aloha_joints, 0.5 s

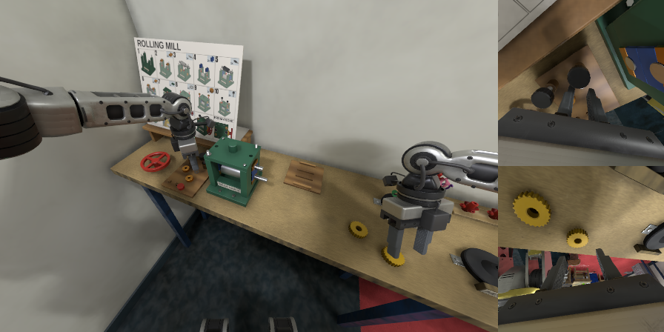R joints 91 77 -109 116 -82 99 33, 255 -357 898, -50 -5 -87, 11 -99 0, 55. L joints 95 28 -113 69 -78 72 -30, 549 185 890, 0 0 -100, -93 -36 0, 23. Torso joints 414. Base. Camera 122 -1 1291, 72 -1 -70, -1 -100 0
[1.657, 0.481, -1.977, 1.208, -1.358, 1.257, -0.527, 0.21, 1.591, 1.344, -1.911, 2.022, -1.423, 1.724, 0.572, 0.50, 0.414, 0.000, 0.000, 0.000]

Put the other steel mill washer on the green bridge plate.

[1.623, 0.476, -1.985, 1.201, -1.377, 1.222, -0.522, 0.21, 1.591, 1.343, -1.911, 2.022, -1.423, 1.724, 0.572, 0.50, 0.414, 0.000, 0.000, 0.000]
